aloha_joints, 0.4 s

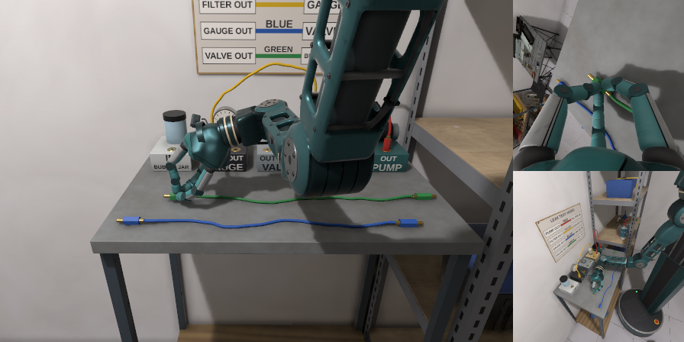R joints 32 14 75 75 -81 92, 526 -54 29, 37 43 -82, -54 -62 -57, 4, tips 0 -5 149, 12 7 151, -11 6 151. Torso joints 765. Base. Camera -38 253 384, 66 -61 -45, -68 -73 0
[0.551, 0.245, 1.314, 1.304, -1.411, 1.606, 0.03, 0.000, -0.005, 0.149, 0.012, 0.007, 0.151, -0.011, 0.006, 0.151, 0.765, 0.000, 0.000, 0.000]

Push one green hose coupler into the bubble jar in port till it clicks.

[0.551, 0.244, 1.314, 1.305, -1.411, 1.605, 0.00, 0.000, 0.000, 0.146, -0.001, 0.000, 0.144, 0.002, -0.002, 0.143, 0.765, 0.000, 0.000, 0.000]
